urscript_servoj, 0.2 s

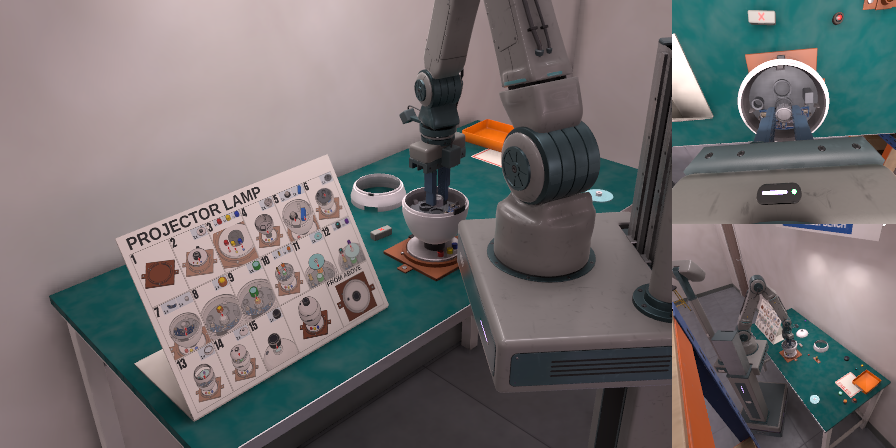R joints 68 22 -1 139 0 19 -19, 181 -306 135, 0 0 -100, -76 -64 0, 23. Torso joints 589. Base. Camera 363 983 790, 1 -88 -48, -100 1 -5
servoj([1.1825, 0.3900, -0.0103, 2.4182, 0.0080, 0.3367, -0.3297])
rq_move(202)
set_torso([0.589])
set_base([0.000, 0.000, 0.0000])

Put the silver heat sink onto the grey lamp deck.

servoj([1.1648, 0.4066, -0.0232, 2.4160, -0.0001, 0.3262, -0.3163])
rq_move(254)
set_base([0.000, 0.000, -0.0004])
